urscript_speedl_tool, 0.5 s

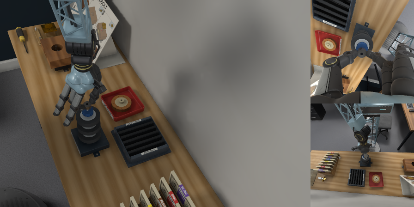R -163 913 818, 0 100 1, -71 1 -70, 21, tips 0 -24 175, 30 105 172, 0 20 177, -30 105 172. Camera 1944, 7 74 67, 100 -9 0

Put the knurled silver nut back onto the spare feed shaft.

speedl(in_tool([0.000, 0.000, 0.012, 0.00, 0.00, 0.00]), a=5)
rq_move(246)
set_thumb([0.000, 0.000, 0.000])
set_index([0.000, 0.000, 0.000])
set_middle([0.000, 0.000, 0.000])
set_ring([0.000, 0.000, 0.000])
